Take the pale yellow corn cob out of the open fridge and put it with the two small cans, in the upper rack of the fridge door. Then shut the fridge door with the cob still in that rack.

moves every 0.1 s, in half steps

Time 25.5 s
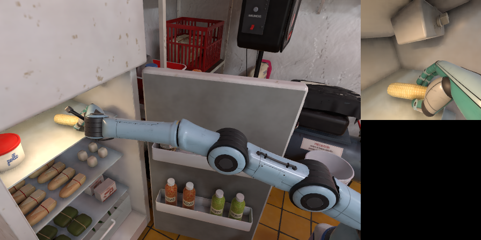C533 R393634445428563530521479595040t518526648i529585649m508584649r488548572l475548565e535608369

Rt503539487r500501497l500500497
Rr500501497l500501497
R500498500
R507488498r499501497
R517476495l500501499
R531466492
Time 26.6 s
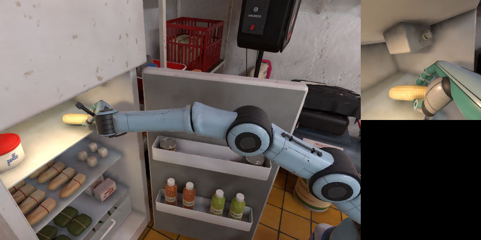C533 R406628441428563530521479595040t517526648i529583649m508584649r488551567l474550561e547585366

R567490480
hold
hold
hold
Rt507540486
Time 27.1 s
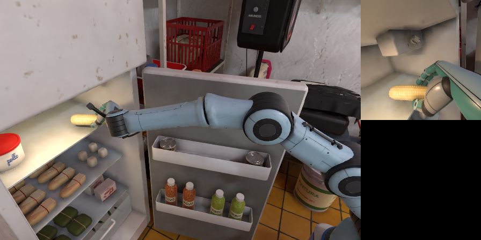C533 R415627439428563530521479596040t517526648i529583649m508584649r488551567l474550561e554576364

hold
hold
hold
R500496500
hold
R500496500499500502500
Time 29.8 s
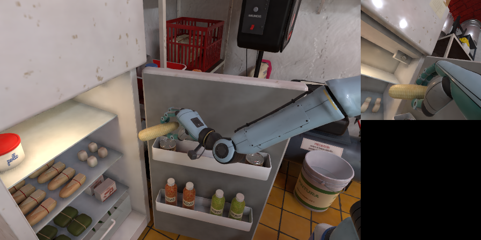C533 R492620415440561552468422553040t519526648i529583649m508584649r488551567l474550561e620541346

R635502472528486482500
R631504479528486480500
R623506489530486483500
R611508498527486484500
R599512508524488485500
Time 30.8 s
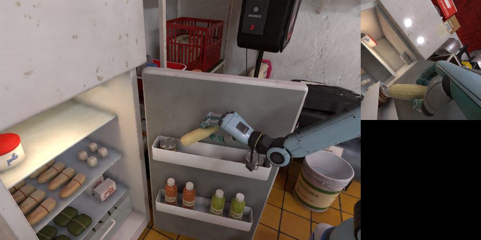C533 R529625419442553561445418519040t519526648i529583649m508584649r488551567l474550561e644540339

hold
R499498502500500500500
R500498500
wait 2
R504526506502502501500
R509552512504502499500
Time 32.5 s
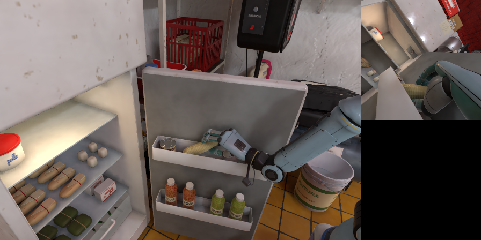C533 R531646422443552564445419518040t520526648i529583649m508583649r488551567l474550561e629547350

hold
R501504498499498497500t502521496i498490498m500490497
R501506498498494493500t499500500i500499500m500499500
R501508498497490490500t500499500i500501500m500501500
R501508496495488490500
R501510496495488490500t500501499i500502500m500502500
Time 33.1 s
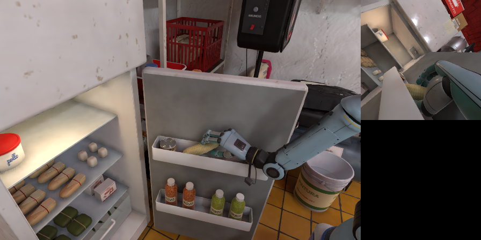C533 R531647422443556560440422516045t520522648i529585649m508584649r488551567l474550561e630546350

R503506497495488490500m500502500
R501506496495488490500t500497500i500505500m500505500r500500501
R503506497496488488500t499495500i500507500m500508500r500500504l500500503
R501506496496488488500t498492500i500510500m500510500r500499505l500499504
R501506496494488487500t497490499i499510500m500511500r500497508l501496505
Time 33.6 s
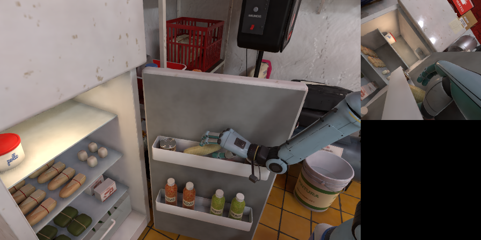C533 R532649421443562553433427513062t519514648i529594649m508594649r488550571l474549564e632544350

R501506498493488489500t497488499i499511500m500511500r500498506l501498506
R503506499495488490500t498487499i500511500m500511500r500500504l500500504
R503508497495488490500t498486499i500511500m500511500r500500502l500501503
R503506497495488490500t499486499i500511500m500511500r500500502l500500502
R501506496495488490500t499488499i500509500m500509500
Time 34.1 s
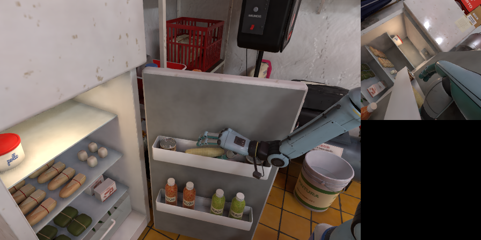C533 R532651420443568546427432510102t518492647i528612650m508612649r488549577l474547570e634543350

R501506496495488490500m500505500r500499502
R501506498496488488500t499498500l501499501
R501506498496488488500t499503501
R501508496496488488500t500505502
R503506497495490490500t500506502
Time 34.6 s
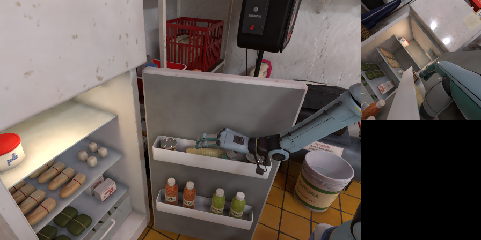C533 R532652419445574540421439505108t517489647i528615650m508615649r488548579l475546571e634541351

R515504495496492492500t500507502
R528502493t500507501
R539502491t499507500
R542500490
R531498492
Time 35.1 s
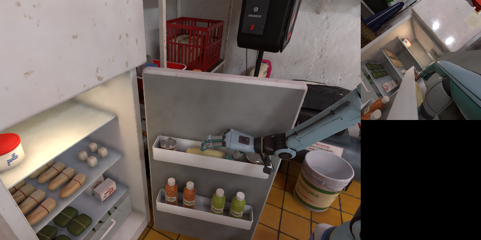C533 R538653417446575538420441504099t518498648i528615650m508615649r488548579l475546571e637540349

R517500495
R507500498
Rt500499500
Rt501498500
hold
R500480500t501505500i500498500m500497500
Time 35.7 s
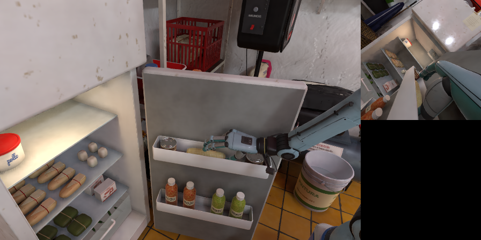C533 R540653417446576537419441504100t518497648i528615650m508615649r488548579l475546571e638540348

R499442497i500496500m500495500
R500408494498500499500
R504390489496498499500t500505500i500497500m500495500
R511382483495494496500t499505500i500497500m500495500
R516374478493492495500t499505500i500496500m500495500
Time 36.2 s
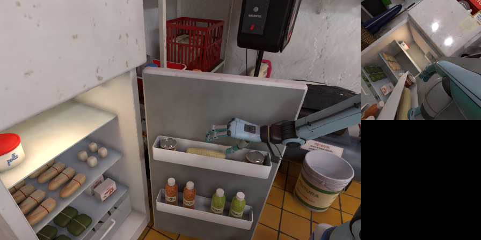C533 R540637415446576536419441504086t518505648i528610650m508608649r488548579l475546571e647535337

R520370475494490494500t500505500m500495500
R523370472492488493500t500505500i500496500m500495500
R524370470491488490500t500504500i500496500m500495500
R527368467489486490500t500504500m500495500
R529366468487486489500t500504500i500496500m500495500
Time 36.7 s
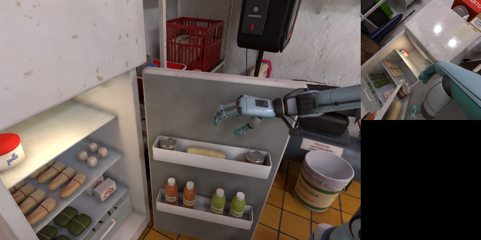C533 R544611409448581527416445500073t518511648i528604650m508600649r488548579l475546571e660532320

R530368470487484489500t500504500i500496500m500495500
R533370480487484489500t500504500i500496500m500495500
R536370490487484489500t500504500i500496500m500495500
R539372504487484489500t500504500i500496500m500495500
R541376515487484489500t500504500i500496500m500494500
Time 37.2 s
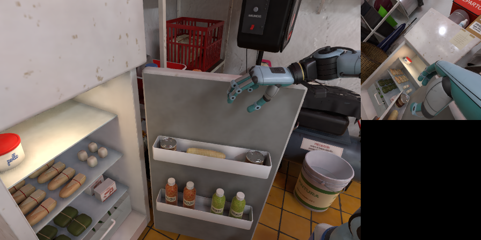C533 R551584405451586516413451495060t518517648i528598650m508592649r488548579l475546571e663531311

R546386532487484489500t500503500i500495500m500494500
R550396550486484491500t500503500i500495500m500494500
R553412570486484491500t500504500i500495500m500494500
R556428586488486491500i500494500m500494500
R556448599490488492500t500504500i500494500m500494500
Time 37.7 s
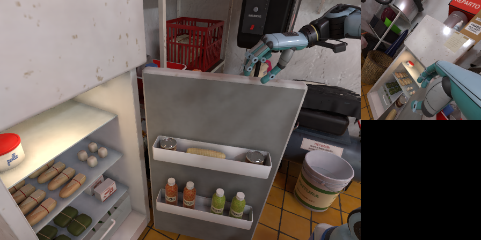C533 R561564414456590504411456490046t518523648i528591650m508583649r488548579l475546571e654528319

R555468607492488493500t500504500i500494500m500494500
R554486615491490495500t500504500i500494500m500494500
R556500620493490495500t500504500i500494500m500494500
R554512615495492496500t500504500i500494500m500494500
R549526601495494496500t500504500i500494500m500494500
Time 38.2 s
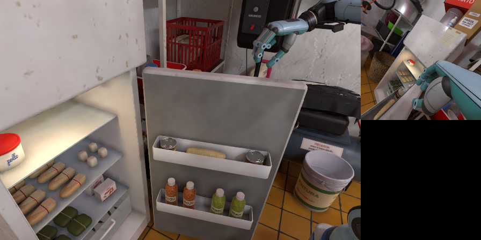C533 R573560436460591497410460486031t518528648i528581650m508574650r488548579l475546571e646527341

R540544583497494497500t500505500i500494500m500494500
R532562565496496499500t500505500i500494500m500494500
R526578546t500505500i500494500m500494500
R520590528498498499500t500505500i500493500m500494500
R516602514t500505500i500493500m500494500
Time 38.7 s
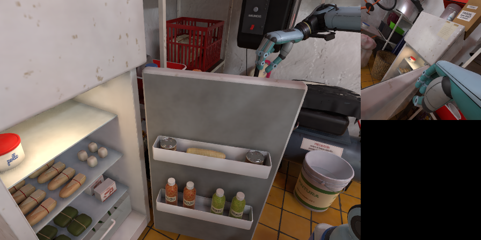C533 R579572449461592493410460485015t518535648i528572650m508564650r488548579l475546571e644528354

R512612509t500505500i500493500
R509596503t500505500i500493499m500498499
R506562502t500505500i500493499
Rt500506500
Rt500506500
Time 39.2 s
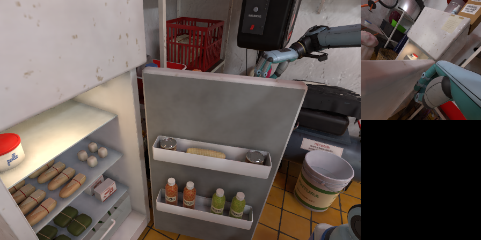C533 R581589450461592493410460484000t518543648i529561649m508560649r488548579l475546571e644529357

Rt500506500
Rt499506500
R499500496t500506498i499497499m500497499r500500499
R496500475t502519492i497491496m499491495r500500497l500501497
R491500450t502521491i497490496m499490495r500500496l501500497
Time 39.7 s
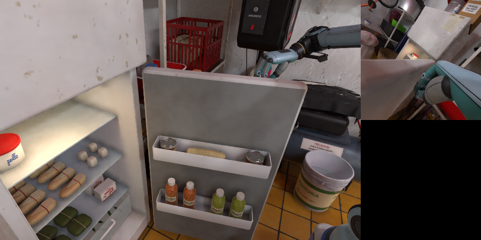C533 R581589449461592493409461484000t518549648i528560649m508560648r488548578l475546570e644529356

R486500427499502502500t501515495i498493498m499494497l501501497
R483502413t501506498i499497499m499498499r500500496l501501497
R478506396499502504500t500501499i500501500m499500500l501501497
R472506384500502506500t500501499r500500497l500500497
R463508372500502506500r500501497l500500498
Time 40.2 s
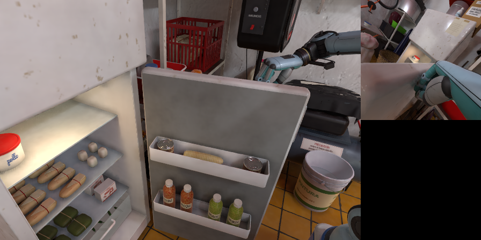C533 R577590432459591493410459486000t518549647i528560649m507560648r489548572l475548565e646527340

R455508365499502508500i500499500r499501498
R445508363499502508500r499502500
R439508363499504508500l500500501
R431508367499504508500r500501501
R426508369499504508500
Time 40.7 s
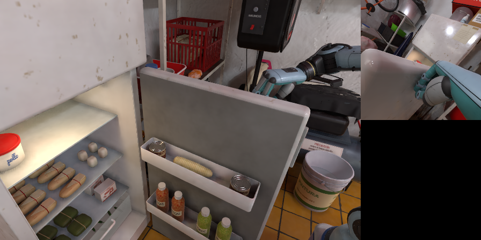C533 R566591405455589494412454488000t518549647i528560649m507560648r488549572l474548565e654530317

R418508375499502508500
R412506379498502510500
R404506382498502510500t500503500i500499500
R398506387498504510500
R392506393498504510500t500503499i500499499
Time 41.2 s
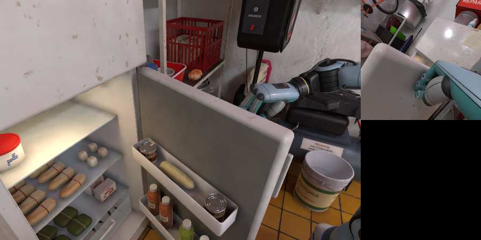C533 R548593380450586494414450490000t518549648i528560649m507560648r488549572l474548565e669533310

R387506400498504510500
R381508406498504510500
R374508412498504510500
R370508419498504510500
R365508426500502511500
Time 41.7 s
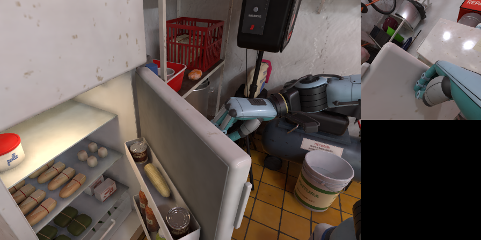C533 R524594362445584495417445493000t518549647i529560649m507560648r488549572l474548565e673532324

R362508433500502511500
R360510441498502510500
R359510449498504510500
R356510457498504510500
R353508464500504511500
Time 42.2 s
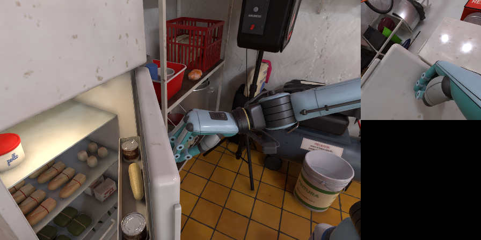C533 R496596350441580496420440495000t518549647i529560649m507560648r488549572l474548565e654531336

R350508473500504511500
R349508482500504511500
R348510490498504510500
R348510498498504510500
R347508506500504511500
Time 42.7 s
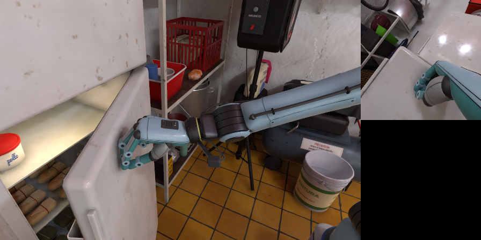C533 R467598345436577497423436497000t518549647i528560649m507559648r488549572l474548565e628536340

R348508515500504511500
R354508522500504511500
R363508527500502511500
R374508531500502511500
R388506534
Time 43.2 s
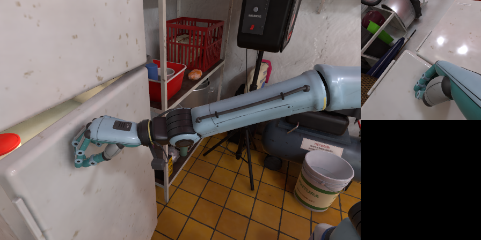C533 R438599349432574498426432498000t518549647i529560649m507560648r488549572l474548565e602544343

R403506533499502508500
R418502532500504506500
R435502527500504506500
R456500520
hold
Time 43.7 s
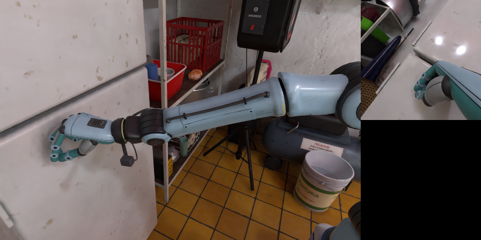C533 R422600354430571499429430500000t518549647i529560649m507560648r488549572l474548565e588550345

hold
hold
hold
hold
R517498493
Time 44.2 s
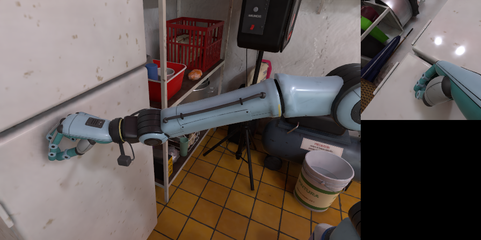C533 R421600355429571500429429500000t518549647i529560649m507560648r488549572l474548565e587551346

R537496486t500498500i500504501m501504501r500500501l501500501
R554492479t499485501i502516502m501515501r500499503l501499503
R562492476t499474501i502527501m501530502r500498504l501498504
R565492474t500476501i500524500m500523500r500498504
R565492474i498515499m500516500r500500502l500500502
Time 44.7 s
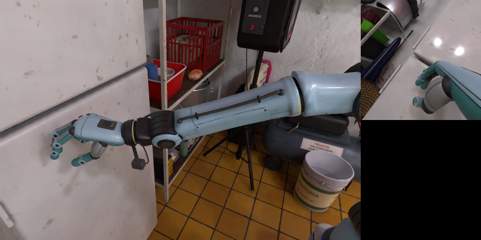C533 R431599351429570500430429500039t517527648i530584650m508585650r488547576l475546569e596547344

R565492474i498506499m500505499r500500502l500500502
R562494476r500501502
R560492475l500500501
R559494477r500500501
R560494475
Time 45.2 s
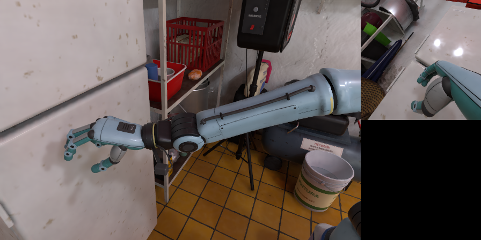C533 R443597346429570500430429500050t517522648i528590649m508590649r488548578l475546571e608544341

R559492477
R545496482
hold
hold
hold
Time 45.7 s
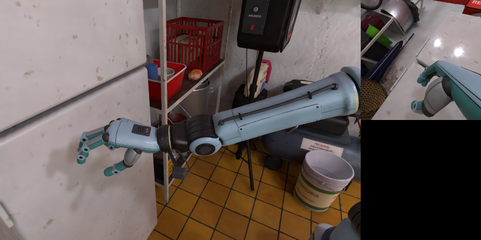C533 R451597343429571500429429500050t517522648i528590649m508590649r488548579l474546571e616542340

hold
hold
hold
hold
hold
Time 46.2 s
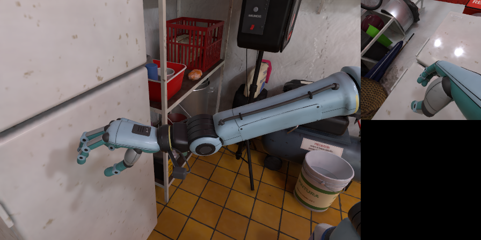C533 R451596343429571499429429500050t517522648i528590649m508590649r488548579l474546571e616542340

hold
hold
